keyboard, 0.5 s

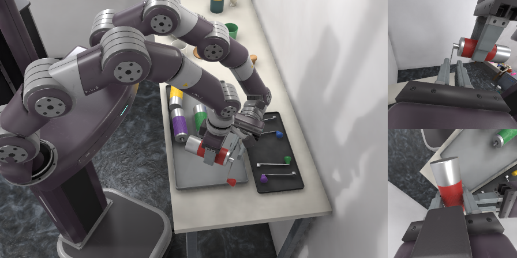R 54 879 604, -9 100 2, 39 2 92, 47. L 123 912 628, -39 8 -92, -92 -9 39, 17. Base. Camera 1092, 0 79 62, 100 0 0

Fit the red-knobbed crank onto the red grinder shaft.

R> d9 f1 w22 k1 e15 l1 x10 L> d18 r62 w87 i6 q4 l2
